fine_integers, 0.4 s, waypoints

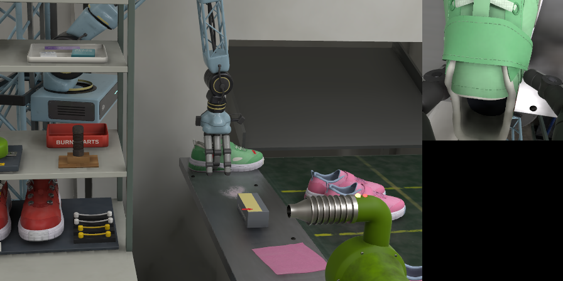R 503 154 41, -4 13 -99, 26 -96 -13, 81, tips 0 -55 176, 30 107 170, 0 50 177, -30 108 169. Base. Camera 610 -2107 802, -5 95 -30, 100 6 4
50262,15391,4134,-29830,-4014,340,8123,0,-5457,17589,3034,10700,16954,0,4996,17712,-3034,10809,16900,0,0,0

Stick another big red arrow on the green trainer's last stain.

50258,15466,8391,-29836,-4022,335,9968,0,-6254,17597,3034,12408,15747,0,5956,17782,-3034,12357,15779,0,0,-3
